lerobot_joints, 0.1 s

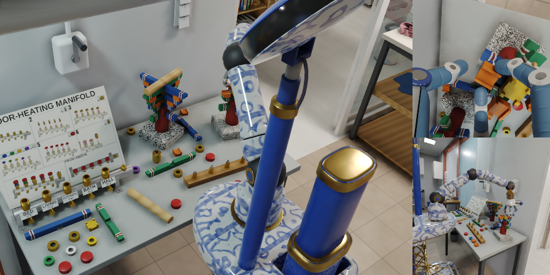R joints 14 47 -38 70 34 63 147, 573 -337 946, 19 -7 -98, -92 34 -20, 39, tips 0 -27 147, 24 14 147, -24 14 146. Torso joints 490. Base. Camera -528 791 1964, 56 -52 -64, -62 -78 9
{"j1.pos": 13.9, "j2.pos": 46.7, "j3.pos": -37.5, "j4.pos": 69.9, "j5.pos": 34.5, "j6.pos": 62.6, "j7.pos": 146.9, "grip.pos": 28, "thumb_x.pos": 0.0, "thumb_y.pos": -27.4, "thumb_z.pos": 146.7, "index_x.pos": 24.0, "index_y.pos": 14.2, "index_z.pos": 147.0, "middle_x.pos": -24.1, "middle_y.pos": 13.8, "middle_z.pos": 146.3, "t1.pos": 489.6, "forward.pos": 0.0, "left.pos": 0.0, "turn_left.pos": 0.0}

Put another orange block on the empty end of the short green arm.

{"j1.pos": 12.2, "j2.pos": 42.7, "j3.pos": -38.8, "j4.pos": 72.4, "j5.pos": 32.9, "j6.pos": 64.0, "j7.pos": 147.2, "grip.pos": 28, "thumb_x.pos": 0.0, "thumb_y.pos": -27.5, "thumb_z.pos": 146.7, "index_x.pos": 24.7, "index_y.pos": 14.3, "index_z.pos": 147.0, "middle_x.pos": -24.2, "middle_y.pos": 13.9, "middle_z.pos": 146.3, "t1.pos": 489.6, "forward.pos": 0.0, "left.pos": 0.0, "turn_left.pos": 0.0}
